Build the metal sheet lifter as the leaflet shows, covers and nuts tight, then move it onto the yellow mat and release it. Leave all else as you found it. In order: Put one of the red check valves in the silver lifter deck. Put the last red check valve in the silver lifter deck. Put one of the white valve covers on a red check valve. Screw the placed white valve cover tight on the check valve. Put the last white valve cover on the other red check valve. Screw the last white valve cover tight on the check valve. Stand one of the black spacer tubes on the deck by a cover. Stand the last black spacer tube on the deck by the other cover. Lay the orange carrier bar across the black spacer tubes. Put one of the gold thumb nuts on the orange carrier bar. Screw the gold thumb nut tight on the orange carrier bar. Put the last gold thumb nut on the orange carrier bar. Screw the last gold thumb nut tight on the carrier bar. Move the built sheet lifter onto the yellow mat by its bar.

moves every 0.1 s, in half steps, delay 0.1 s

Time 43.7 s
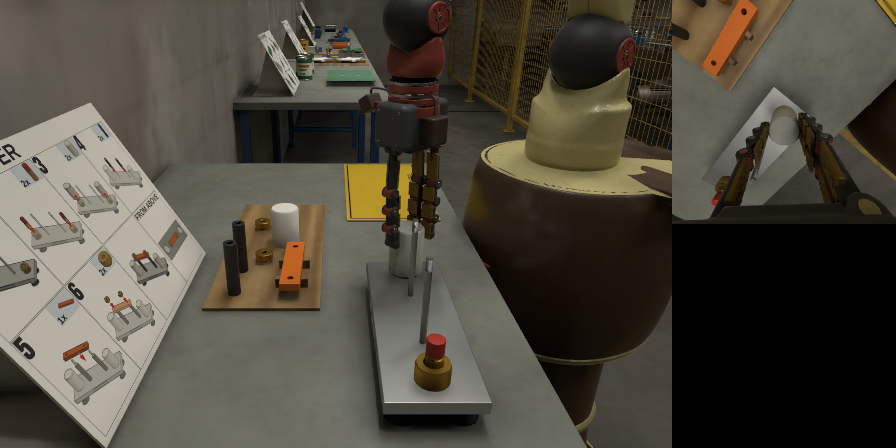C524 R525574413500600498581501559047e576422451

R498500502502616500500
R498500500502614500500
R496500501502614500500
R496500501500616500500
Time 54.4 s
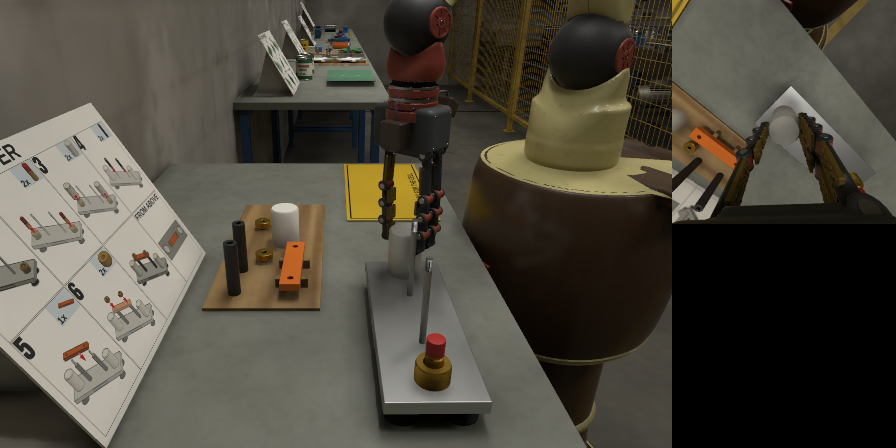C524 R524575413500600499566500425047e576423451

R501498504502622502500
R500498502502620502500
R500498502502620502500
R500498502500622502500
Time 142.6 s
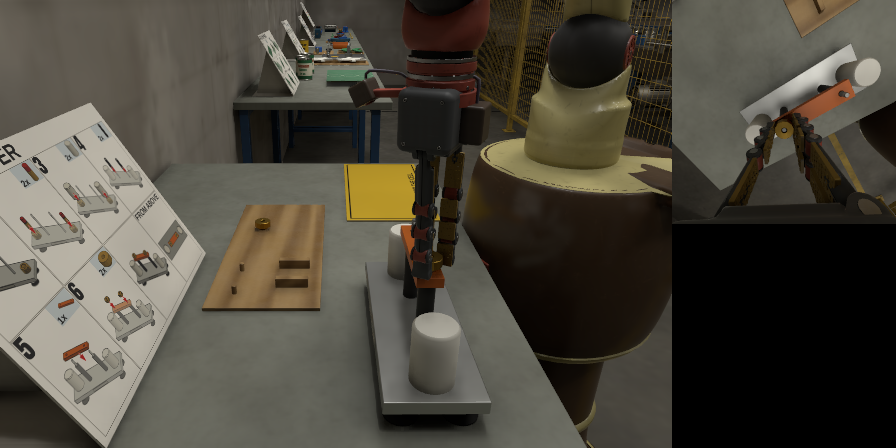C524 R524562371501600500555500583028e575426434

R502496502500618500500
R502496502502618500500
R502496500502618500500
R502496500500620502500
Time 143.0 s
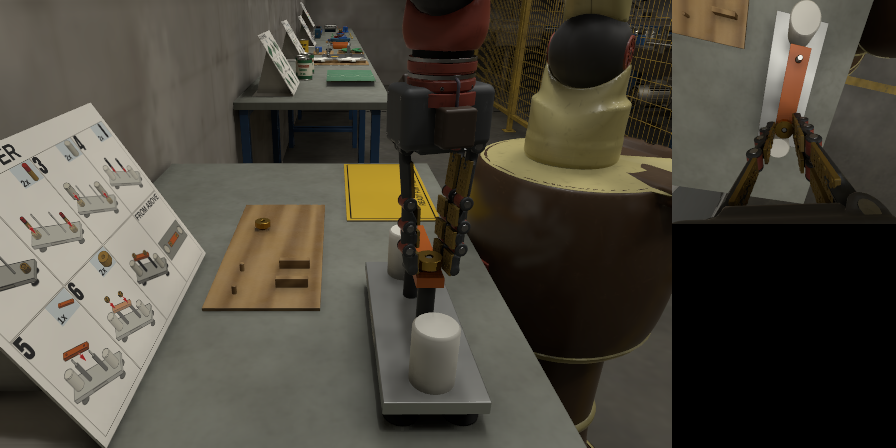C524 R524562371500600499599500514028e575426434

R500496500500620502500
R500496500500618502500
R500496500500618502500
R500496500500620502500
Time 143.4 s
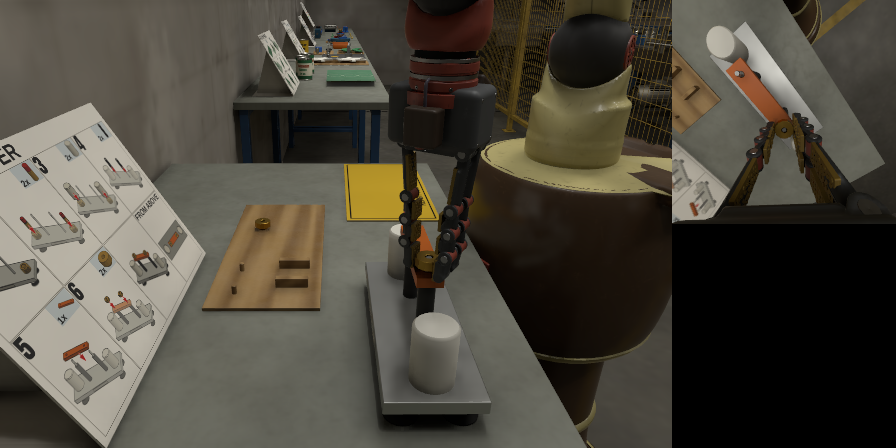C524 R525562371500600500575500434028e575426434

R500496500500620502500
R500496500500618502500
R500498500500618502500
R500498500500620502500
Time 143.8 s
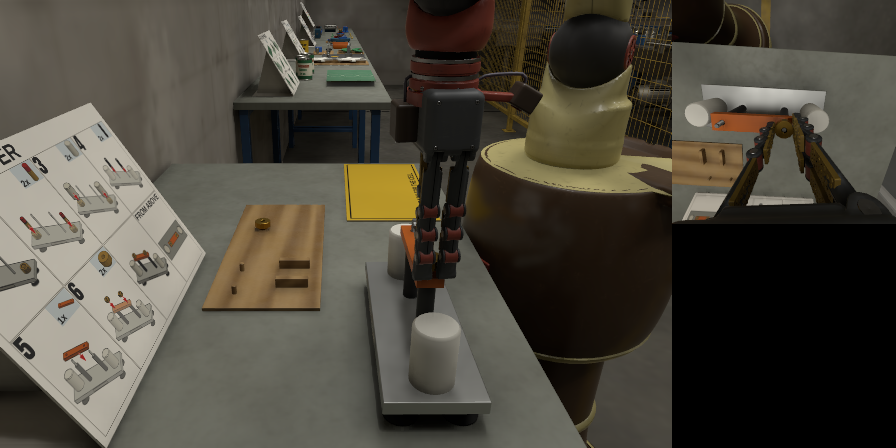C524 R525562371500600500500500400028e575426434

R500498502500620502500
R498498502502618502500
R498498502502618502500
R500496502500618502500
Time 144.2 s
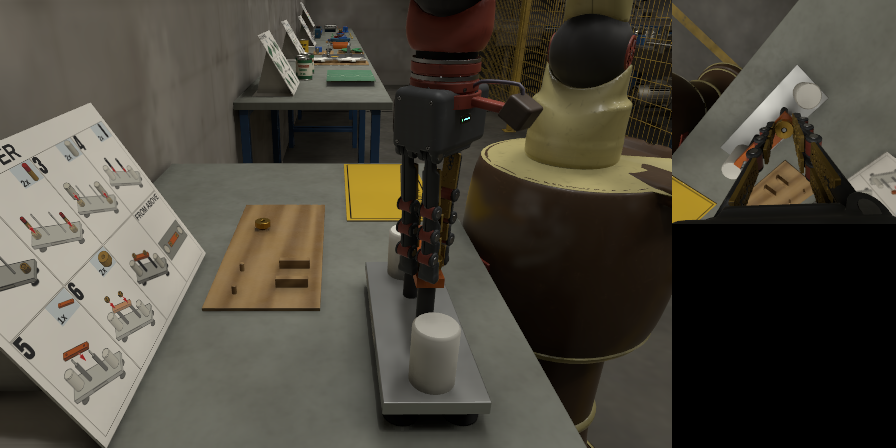C524 R525562371500600501424500435028e575426433

R500496502500620502500
R500496502500620502500
R500496502500610502514
R500496502500570502509
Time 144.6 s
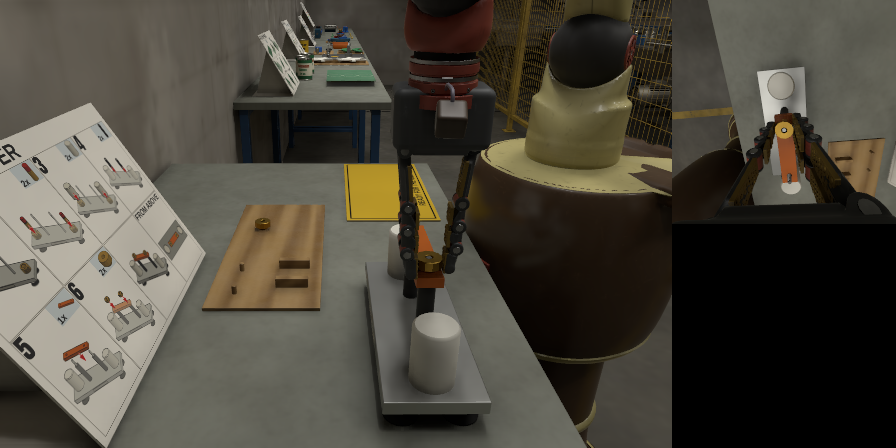C524 R525562371500600501401500516028e575427433

hold
hold
hold
R501498504500500500500
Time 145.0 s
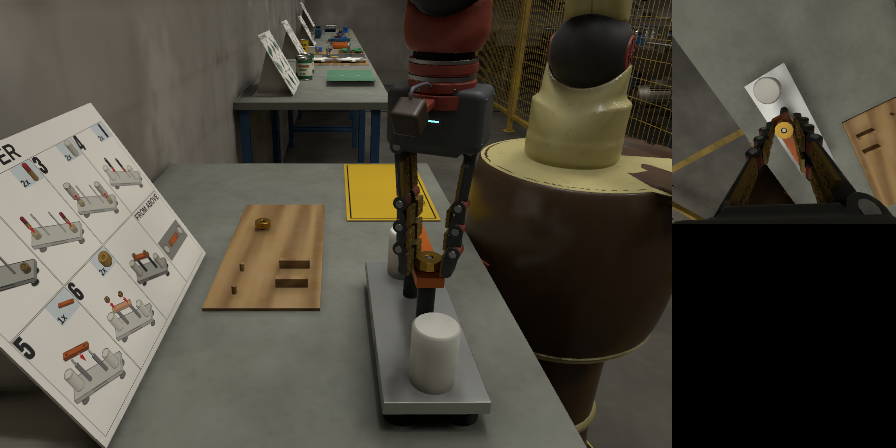C524 R524562370500600501411500545032e575427433

R501498504500492500500
R501496504500452500500
R502496502500408500500
R502496502500384498500
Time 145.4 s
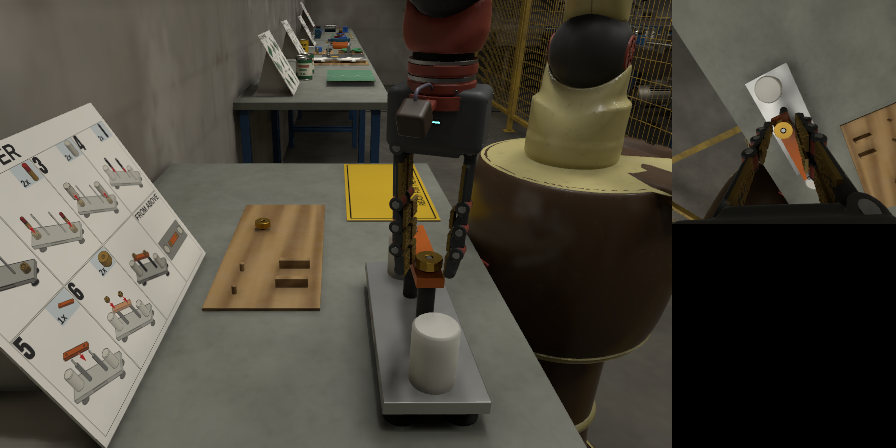C524 R524562371500600501405500532037e575427433

R503496503498380498500
R501496504498380498500
R501496504498382500500
R501498504500382500500
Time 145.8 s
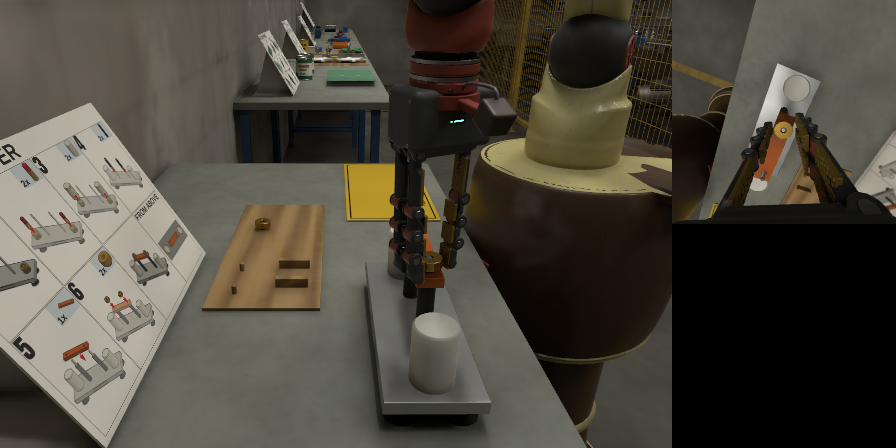C524 R525562371500600501414500450037e575426434

R501498504500380500500
R502498502500380498500
R502496502498380498500
R501496504498382498500
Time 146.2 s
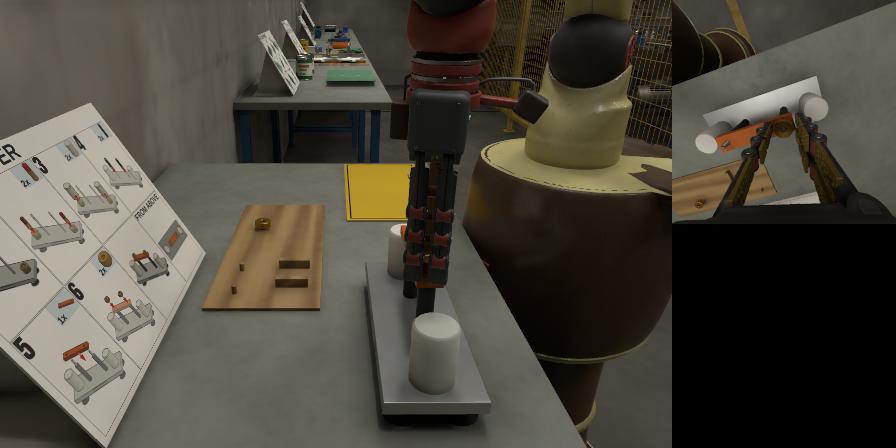C524 R524562370499600500483500401037e576426434

R501496504498382500500
R501496504500380500500
R502496502500380500500
R500498502500380498500
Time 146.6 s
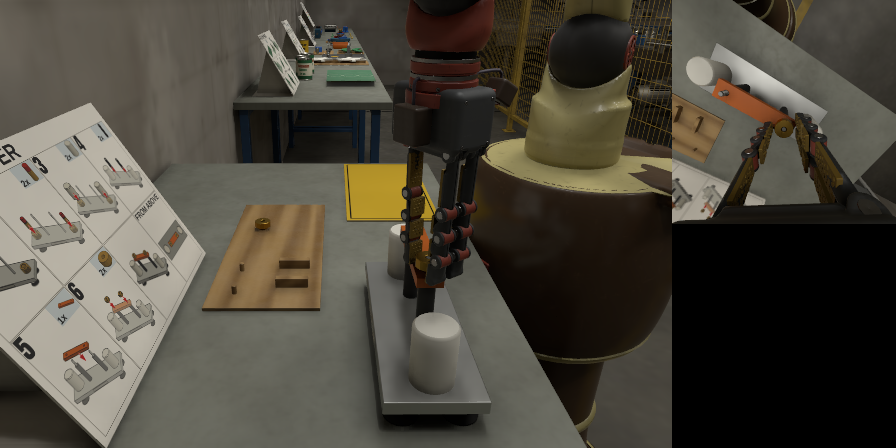C524 R524562371499600499565500424037e576426434

R500498502498382498500
R501496504498382500500
R501496504498380500500
R503496503500380500500
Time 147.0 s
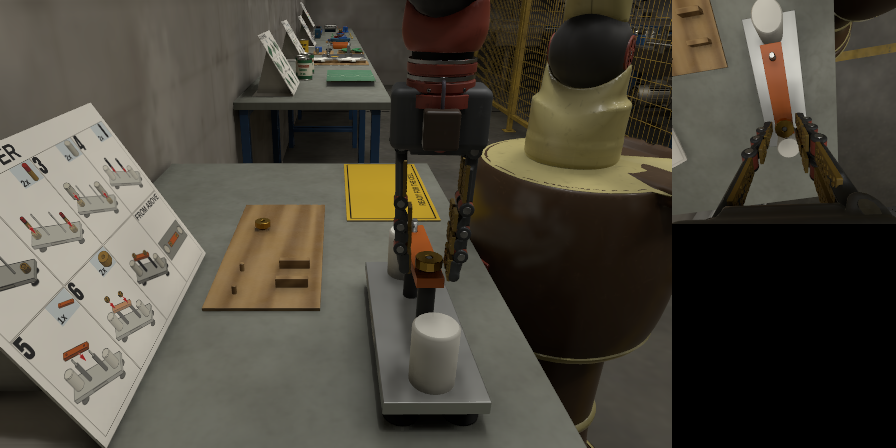C524 R524562370500600499600500500037e575426434

R502496502500380500500
R500496502498380498500
R500496502498382498500
R501496504498382500500
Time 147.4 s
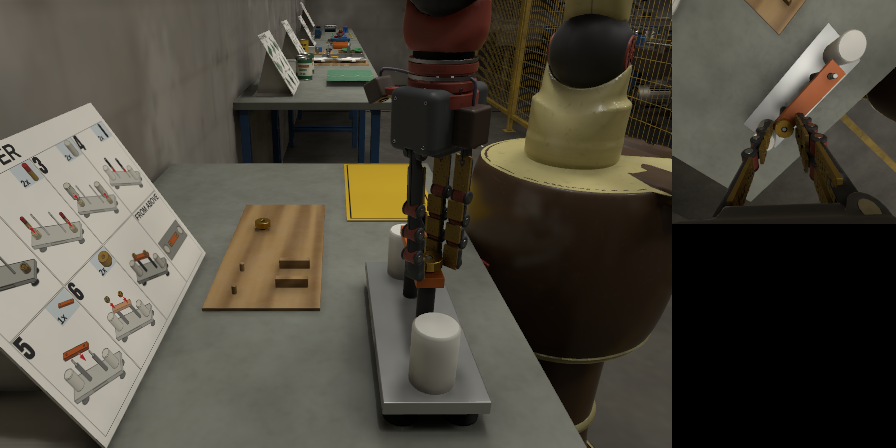C524 R525562370501600500564500577037e575426434

R502496502498388500482
R502496502500428500500
hold
R501498504500496500500
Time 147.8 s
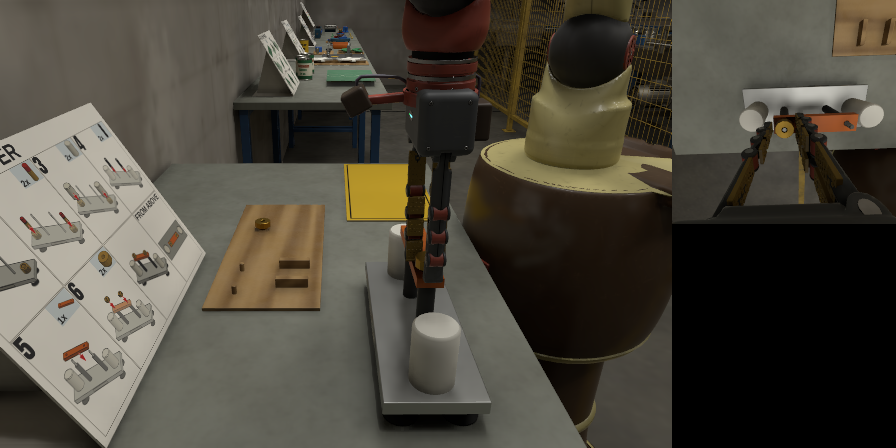C524 R525562370501600500496500600037e575427433

hold
hold
hold
hold
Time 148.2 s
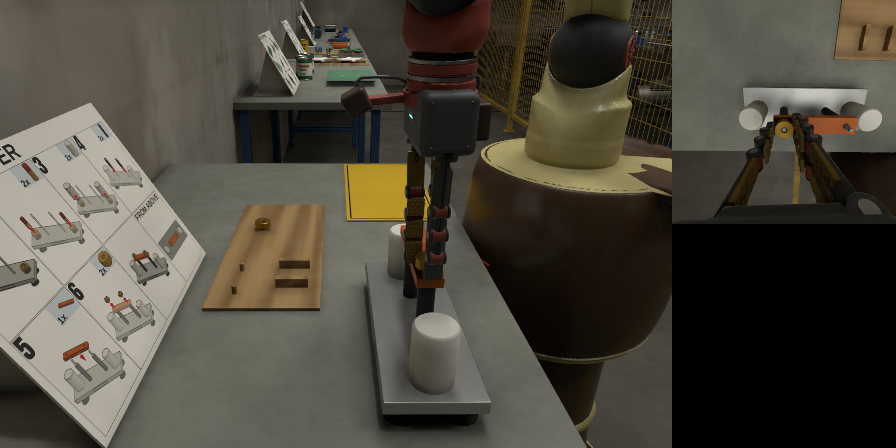C524 R525562371501600501494499600028e575427433

R500496502500546500500
R500496502500592500500
R500496502500614502500
R500496502500614502500
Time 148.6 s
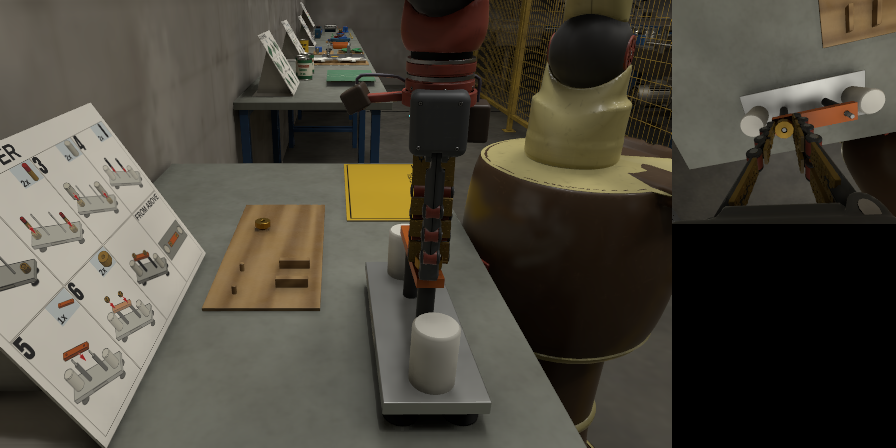C524 R524562371501600500526500597028e575427434

R500496502500614502500
R500496502500614500500
R500496502500614500500
R500496502500612500500
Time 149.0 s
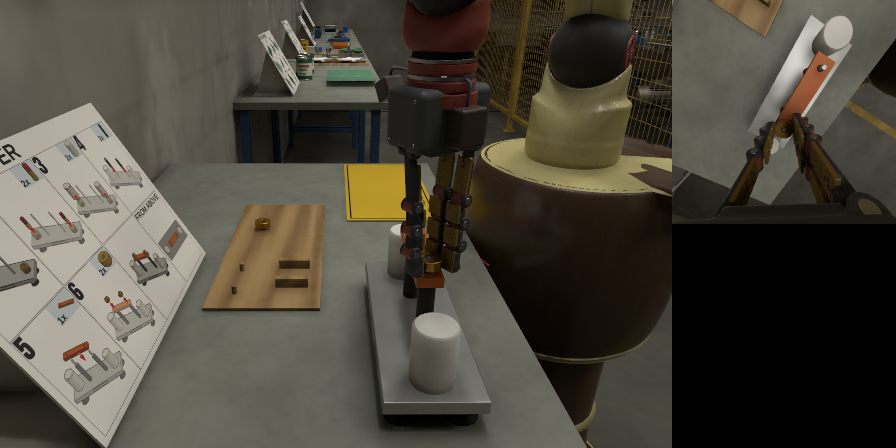C524 R524562371501600499589500546028e575426434

R500496502502612500500
R500496502502614502500
R500498502500614502500
R500498502500614502500
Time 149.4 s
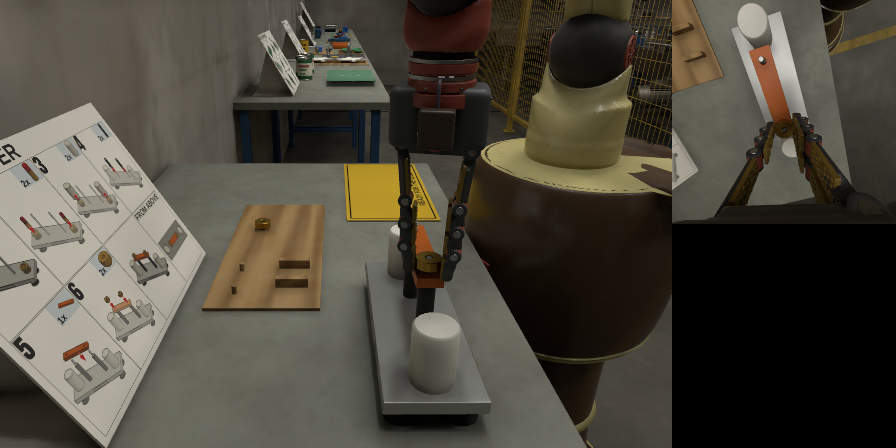C524 R525562371500600500594500465028e575426434

R500498502500614502500
R500498500500614502500
R500498500500614502500
R500498500500614502500
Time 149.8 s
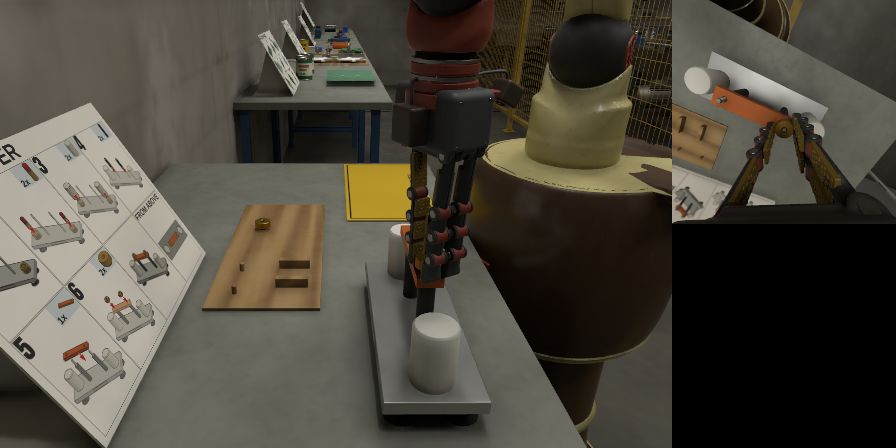C524 R525562371499600500538500407028e575426434

R500498502500614502500
R500496502500612502500
R500496502500602500500
R500496502500590500500
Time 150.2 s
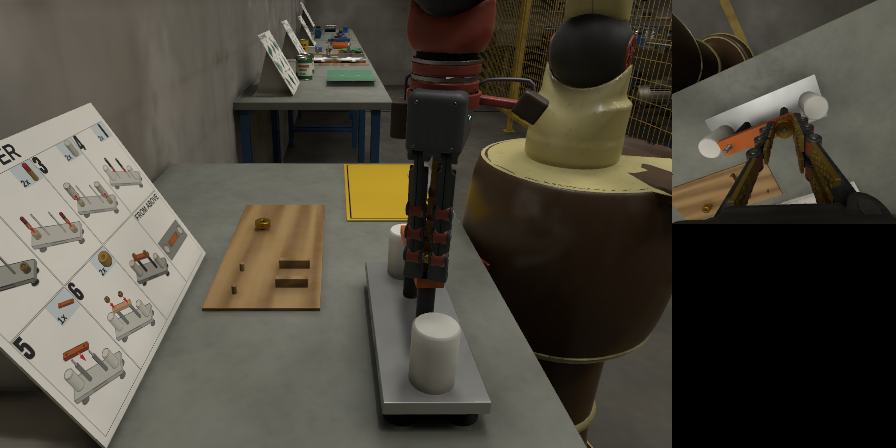C524 R525562371499600500457500410028e576426434

R500496502502578502500
R500498502502566502500
R500498502500556500500
R498498502500548500500
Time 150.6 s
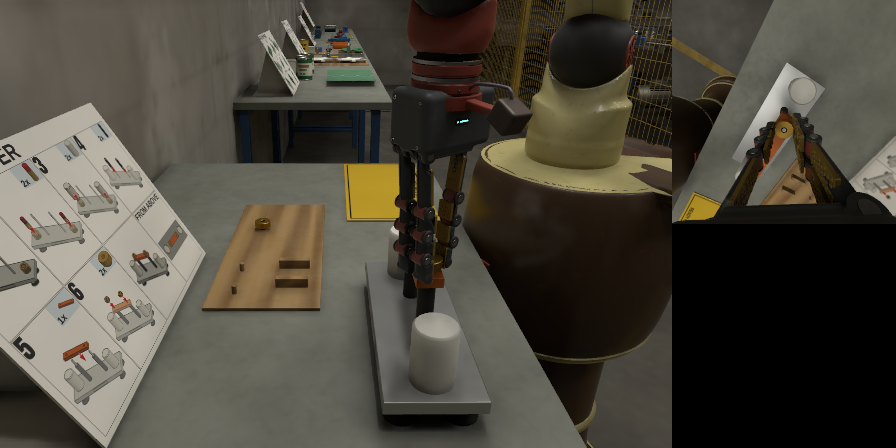C524 R525562371499600501415500448028e575427433

R498498502500538500500
R500498502500530500500
R500498502500518500500
hold
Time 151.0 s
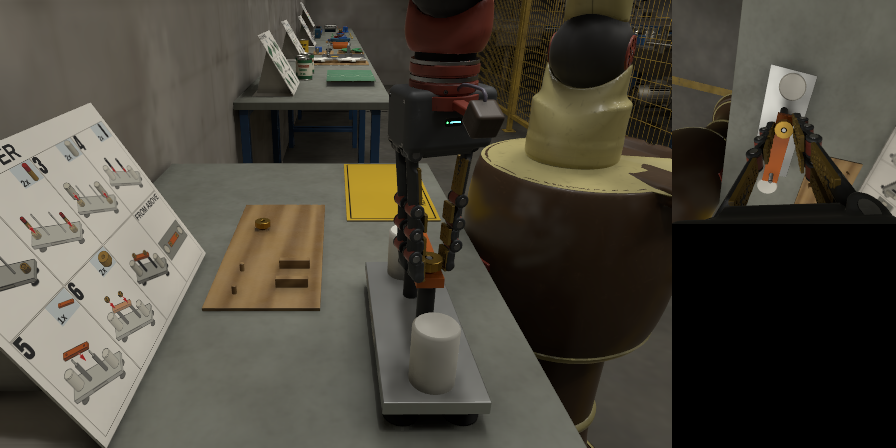C524 R525562371500600501403500474028e575427433

hold
R500496502500512500500
R500496502500524500500
R500496502500528502500
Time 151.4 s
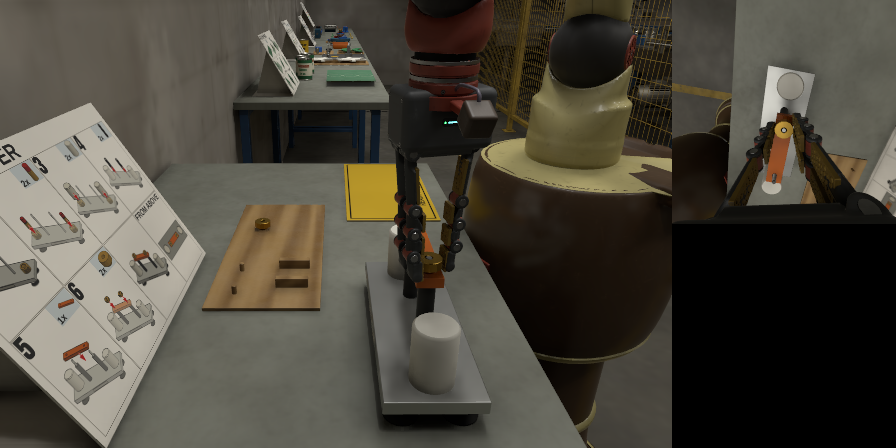C524 R525562371500600501402500480028e575427433

R500496502502526500500
R500496502502518500500
R500496502500508500500
hold
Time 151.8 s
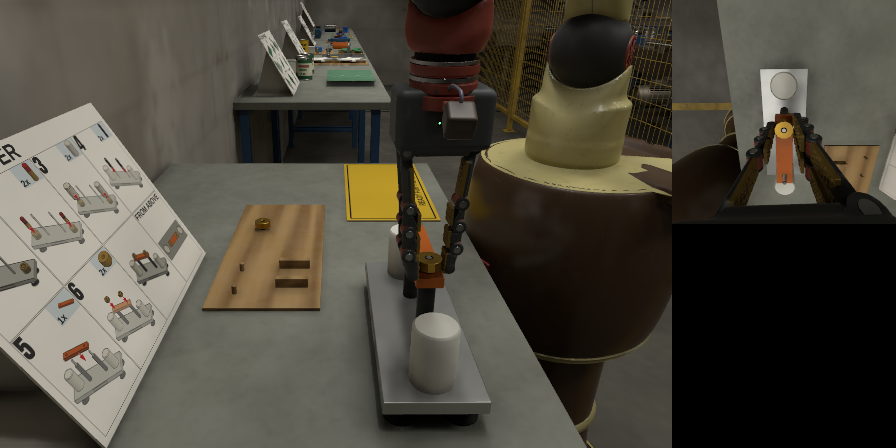C524 R525562371500600501400500497028e575427433

hold
R500496502500546500500
R500496502500584500516
R500496502500566502500
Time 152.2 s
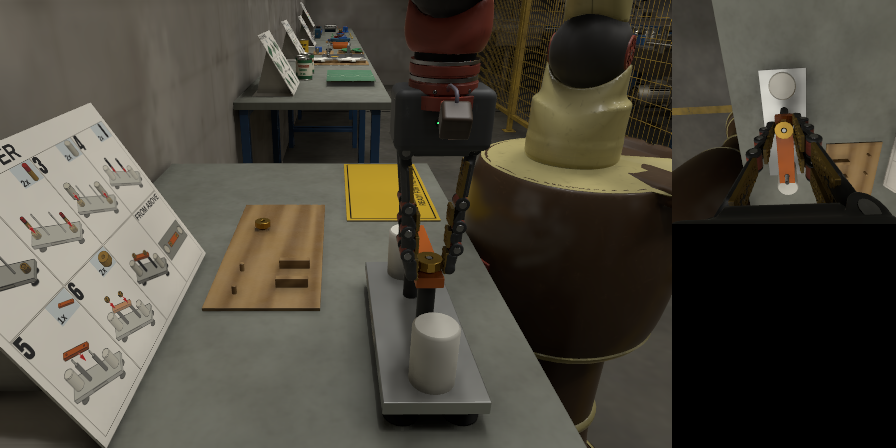C524 R525562371500600501400500510028e575427433

R500496502500526502500
hold
hold
hold
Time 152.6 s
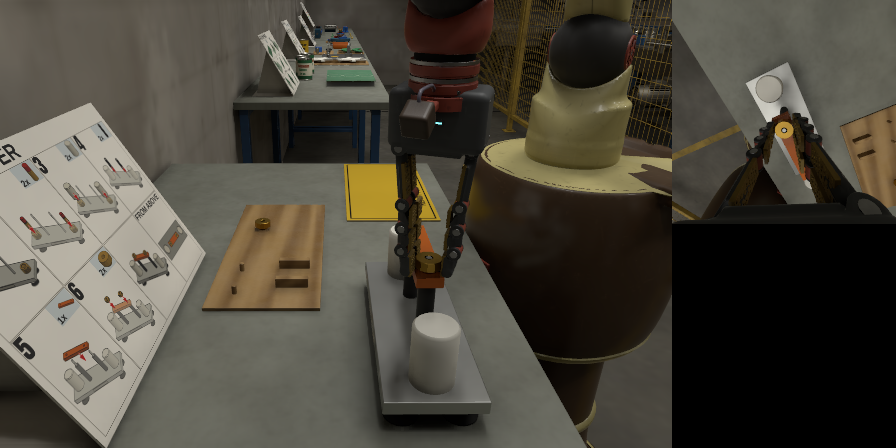C524 R525562371500600501408500538028e575427433

R501498504
hold
hold
hold
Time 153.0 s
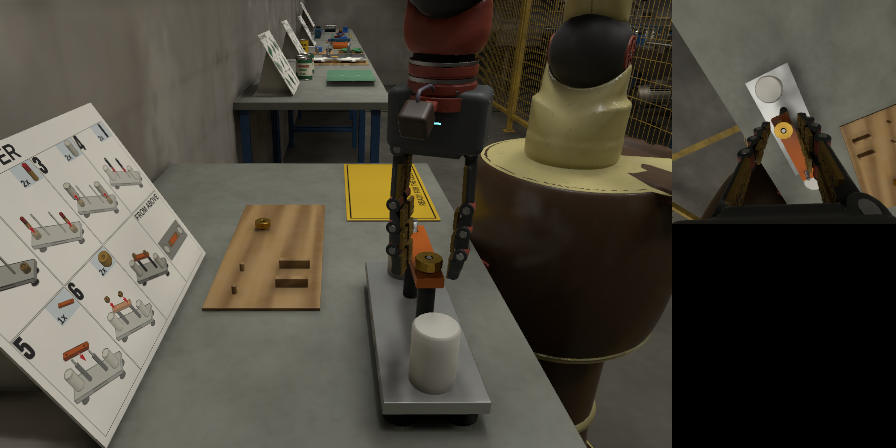C524 R524562371500600501408500538044e575427433

hold
R501474504
R499452506500498500500
R487438525498486500500
R473446553500472498504
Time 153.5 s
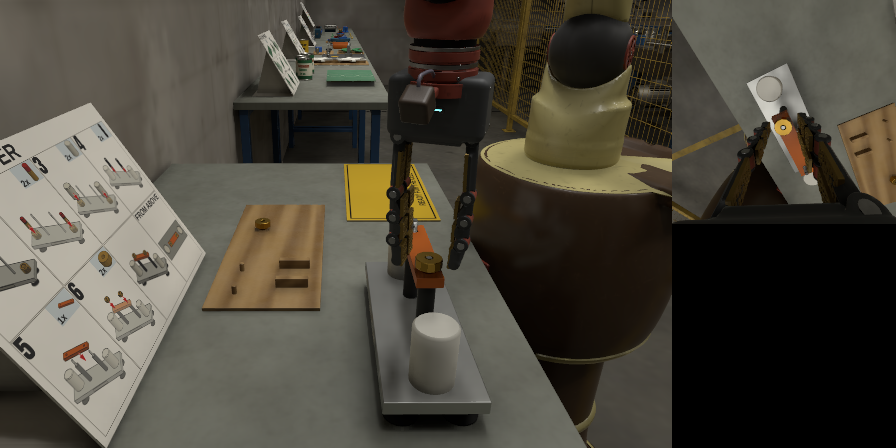C524 R524558371500600501407499538044e577425435

R457458575500460498500
R448474589500450500500
R443488596500446500500
R444494598500444500500
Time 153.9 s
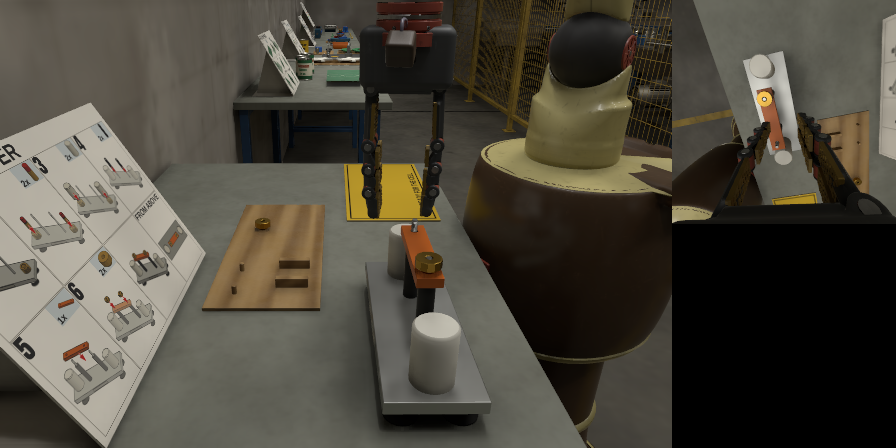C524 R516549385500600500401500511046e578421445

R446502598502444500500
R446506598502444502500
R444512598500446502500
R444514598500446502500
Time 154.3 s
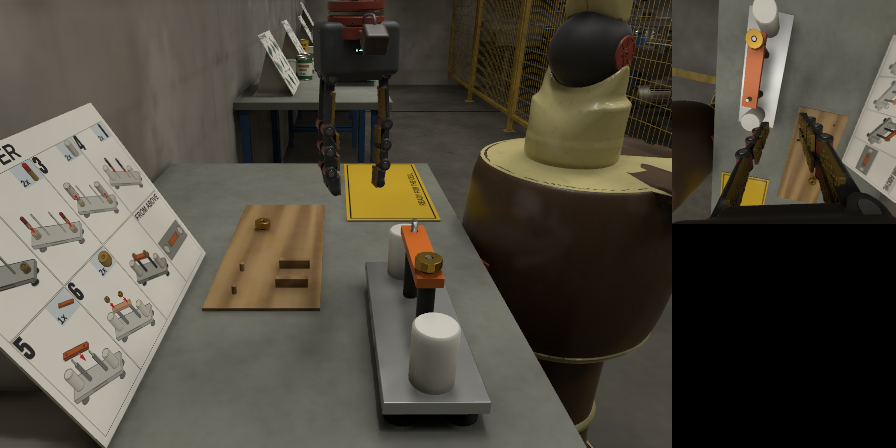C524 R504550405500600500404500471048e575420452

R444518598500446502500
R445522596502446502500
R445526596502446502500
R445528594500446502500
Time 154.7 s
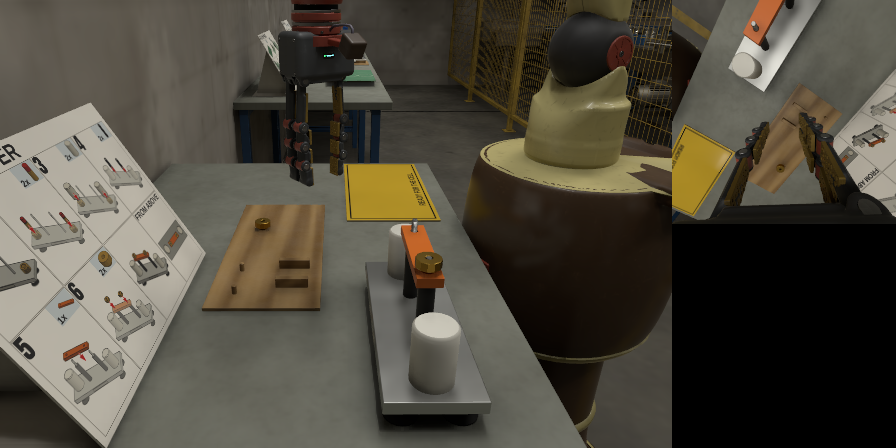C524 R492554425500600500423500436048e569422457

R445532594500446502500
R447536596502448502500
R447540594502448502500
R448546589500450502500
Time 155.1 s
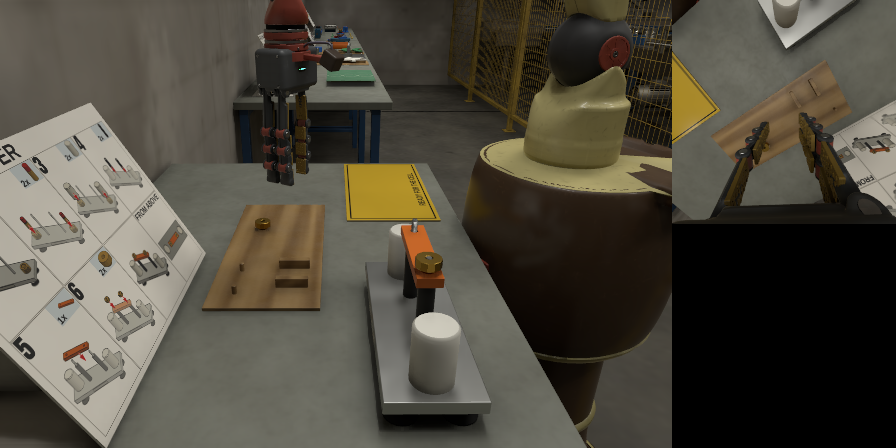C524 R480561444500600500453500412048e560426462

R451554585500452502500
R455560582500454502500
R461570572502458502500
R468576558502466502500
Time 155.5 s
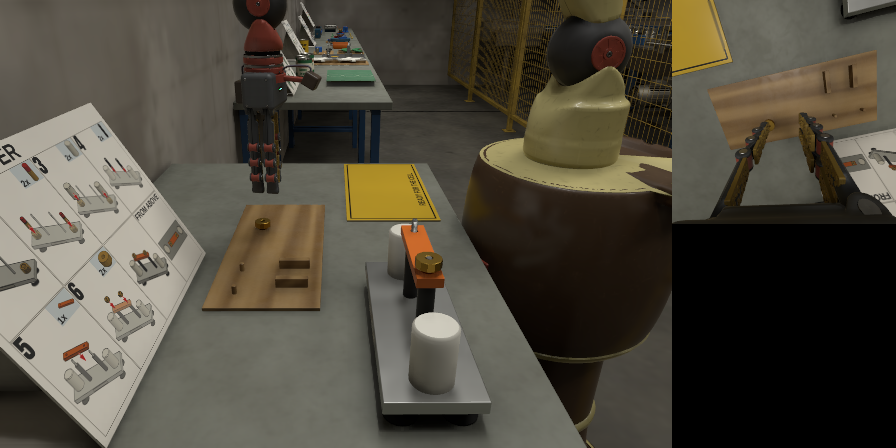C524 R469572462500600499487499401048e547433468

R482570537500478502500
R492554518500490502500
R499528506
hold
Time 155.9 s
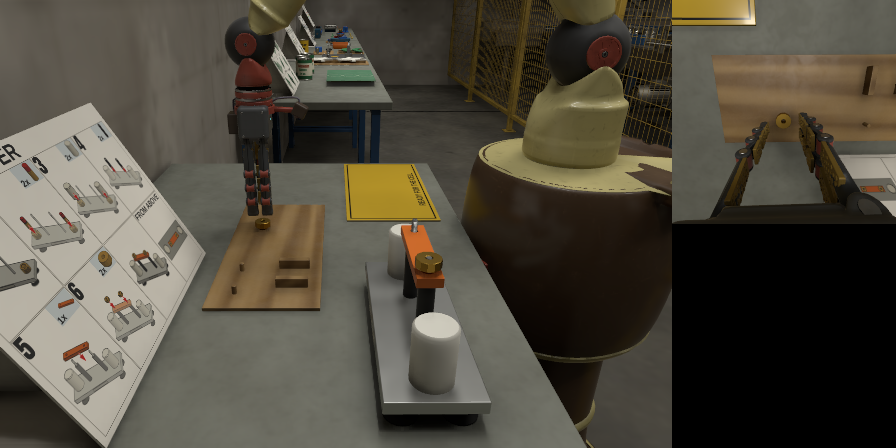C524 R464586471500600499504499400048e537441472

hold
hold
hold
R502500498
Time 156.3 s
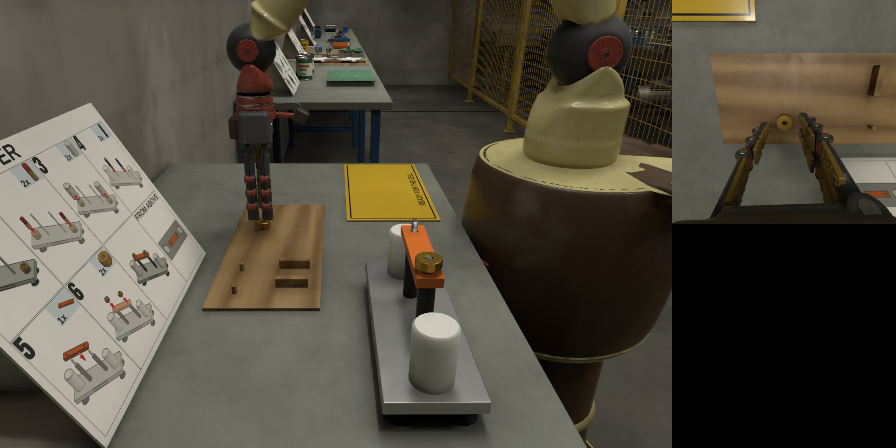C524 R464587471499600500504500400048e537442472

hold
R503498497
hold
R502496500
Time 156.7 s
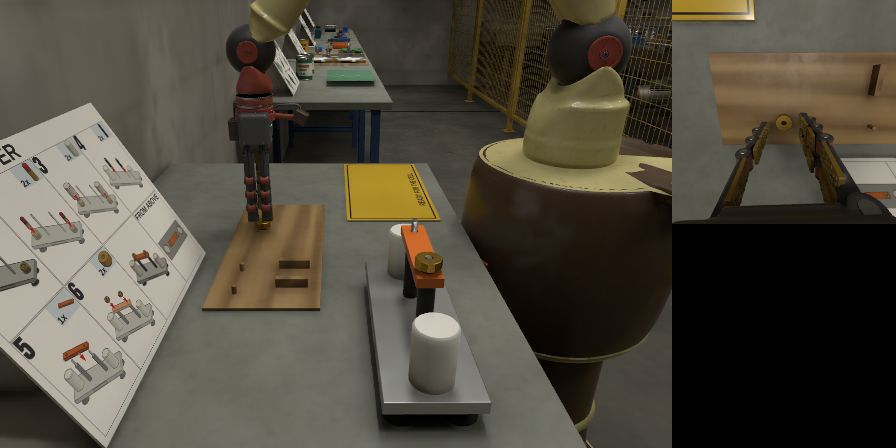C524 R464588471499600500504500400048e536442472

hold
R502504500500500502496
R504520499
R504530499500500500493
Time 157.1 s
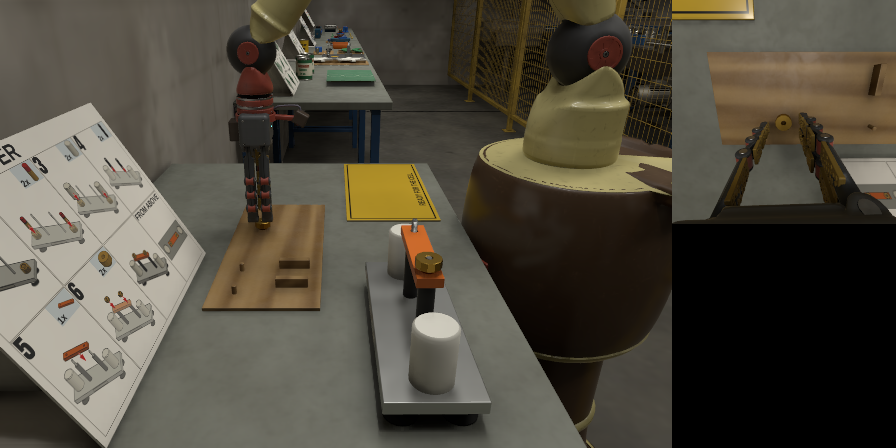C524 R464589471499600500504500400048e536442472

R502528500
R500518500
hold
hold
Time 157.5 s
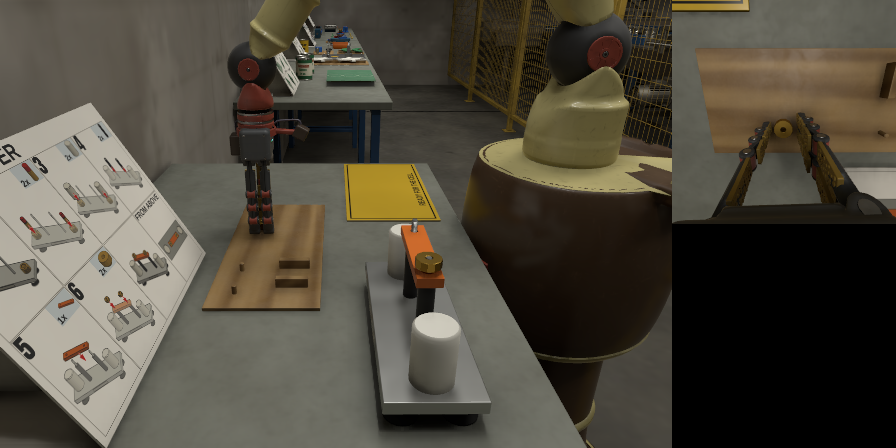C524 R464595471499600500504500400041e533446472

R504494499500500502479
hold
hold
hold
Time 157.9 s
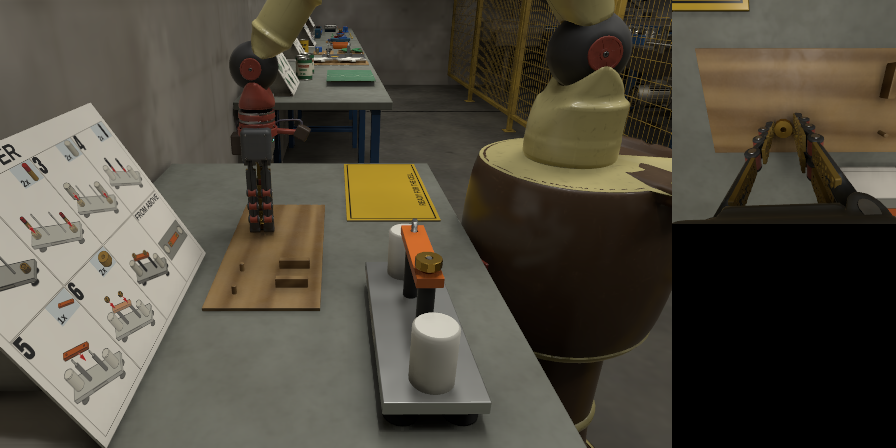C524 R464594471499600500504500400029e534446472

hold
hold
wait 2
R502476500500498500500
R503452497500494500500
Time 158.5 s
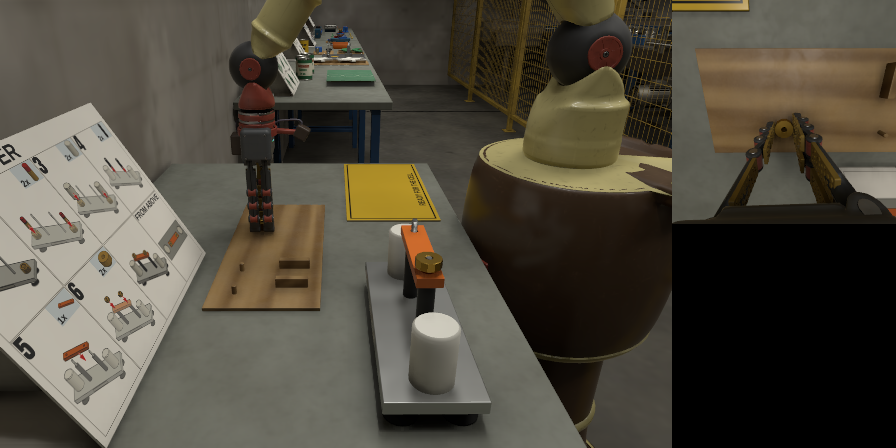C524 R464594471499600500504500400028e534446472

R511426485500480500500
R525414472500464498500
R536410457500442500500
R547418445500424498500
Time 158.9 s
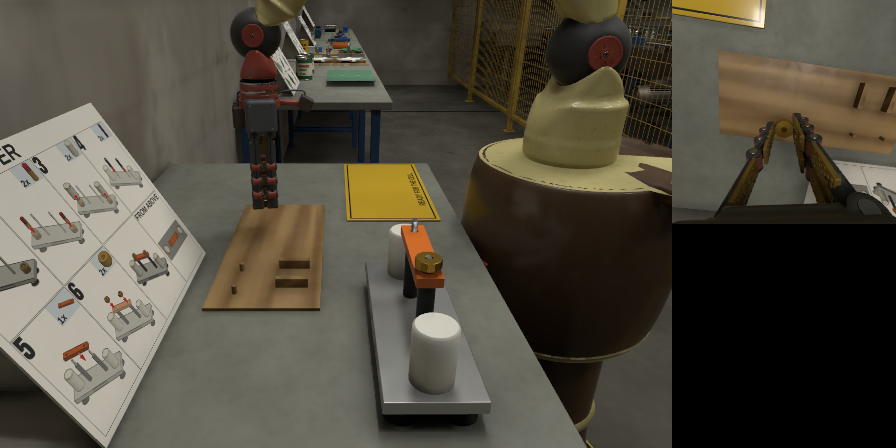C524 R467579467499600500523500403028e541438471

R553428435500412498500
R556436430500404498500
R560446427498398498500
R561452425498394498500
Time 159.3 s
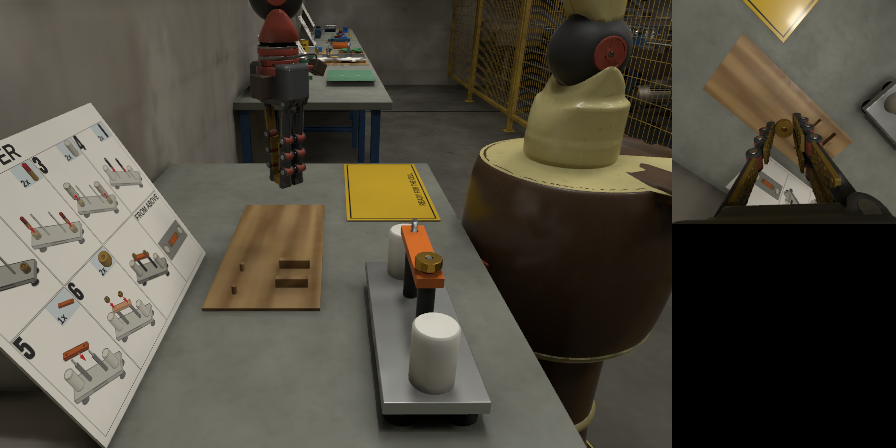C524 R478565453499600500578501437028e555428466

R563458425498394498500
R564462427498394498500
R564466427498394498500
R564470427500394498500
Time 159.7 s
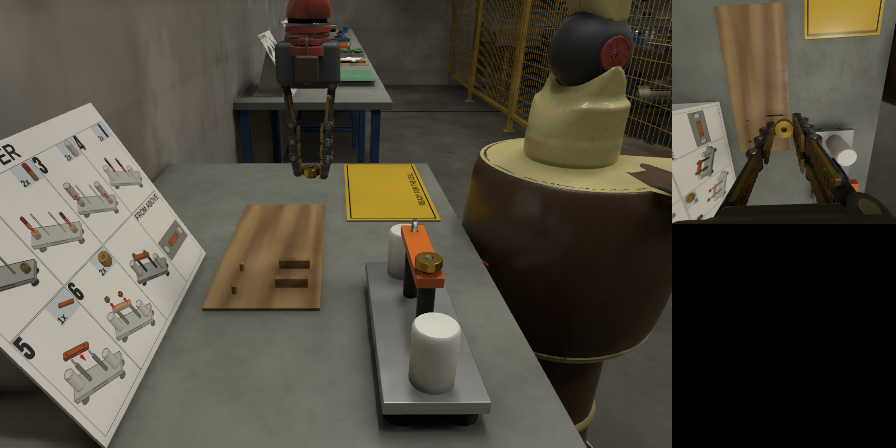C524 R491557438499600499600501508028e568422462

R561474425500392498500
R561478425497392497500
R562482427497394497500
R564486427498394498500
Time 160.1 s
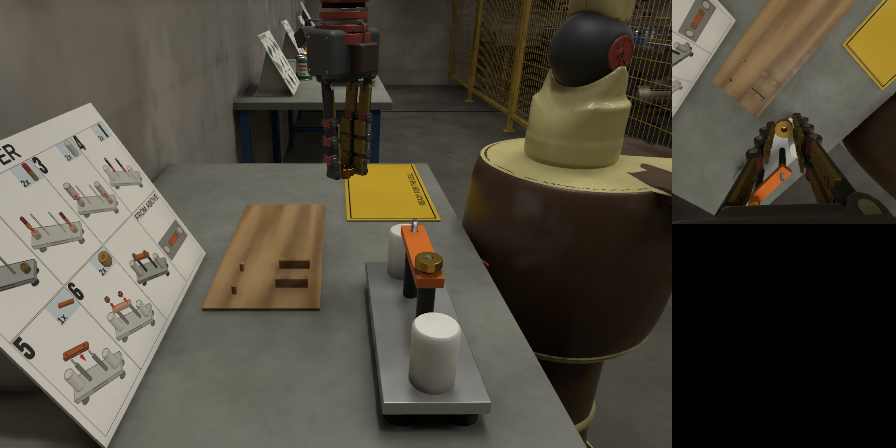C524 R504552422500600500565499576028e577419458

R562488427498394498500
R562492427497394497500
R560502429497396497500
R557510434498404498500
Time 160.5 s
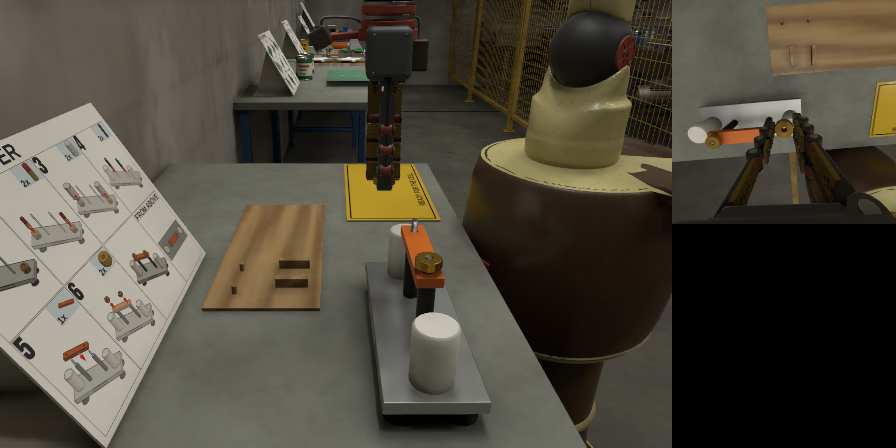C524 R517551406501600501494499600028e583418455

R545520451498426498500
R528524469498452498500
R514518489498478498500
R506506499498494498500
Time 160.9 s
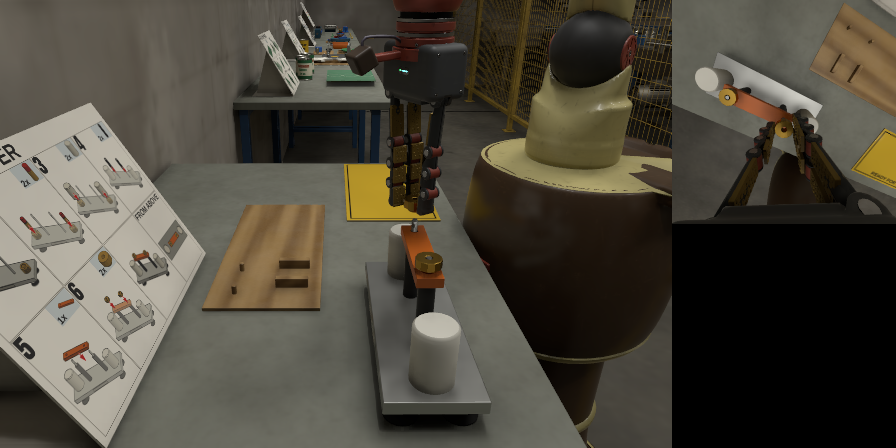C524 R524555396500600502450499586028e583419451

hold
hold
hold
hold
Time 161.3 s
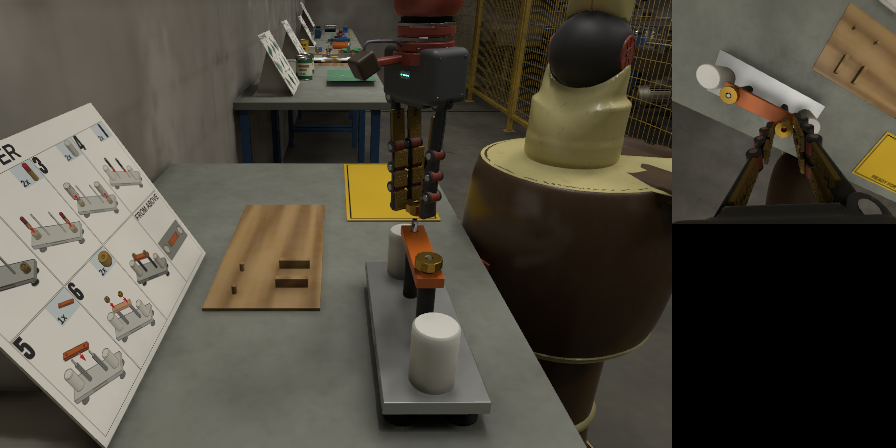C524 R525556396501600501449500586028e583419450

hold
R499496504
hold
R501496504
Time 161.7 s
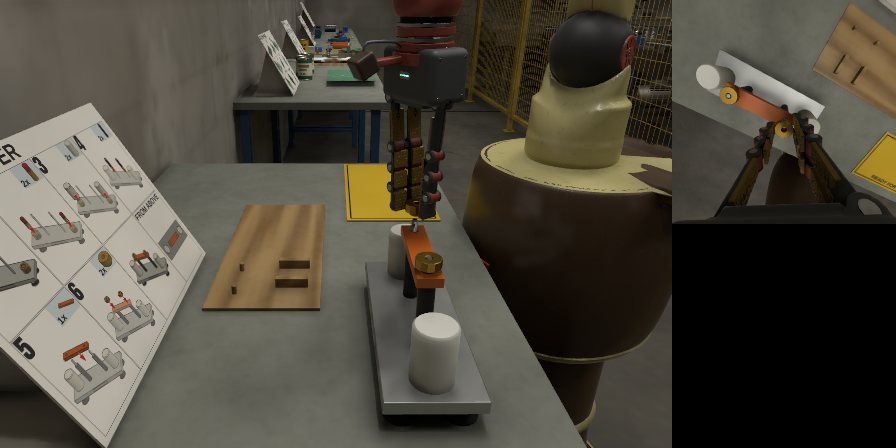C524 R524556396501600501449500586028e583419450

hold
hold
R500500502
R500504502
R500506502
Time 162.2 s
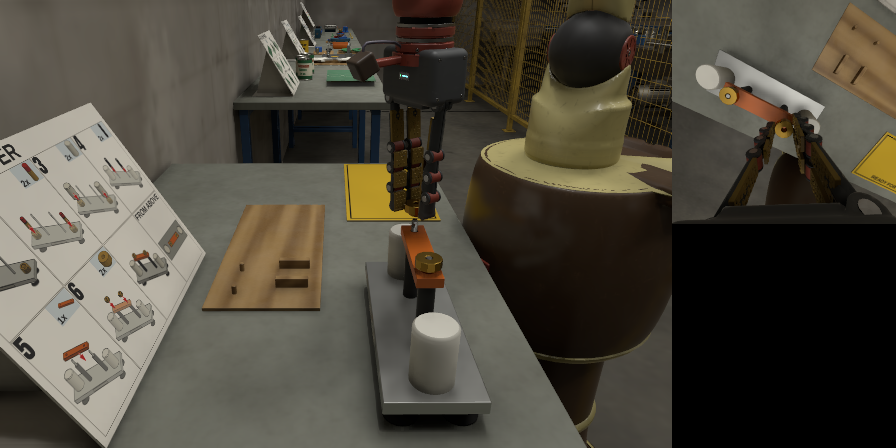C524 R524556396501600501449500586028e583420450

R501506504
R501508504
R503508503
R502504502
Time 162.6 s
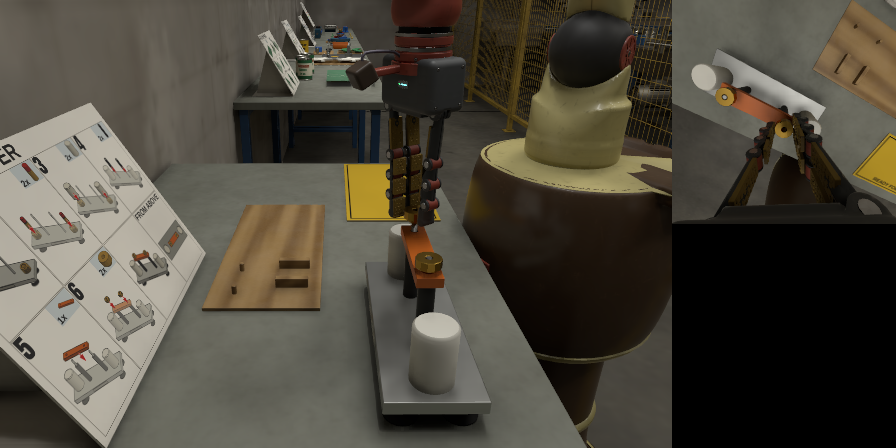C524 R524559397501600501449500586028e582420449

hold
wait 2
R500504502
R500510502500506500500
R500508502500546500500
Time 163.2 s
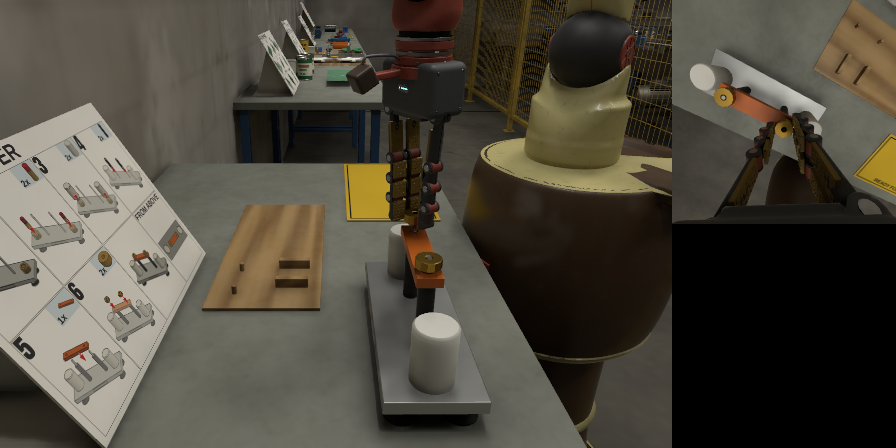C524 R524560396501600501449500586028e581421449

R502500502500588500500
R502500502500610502500
R502500502500616502500
R502500502500616500500
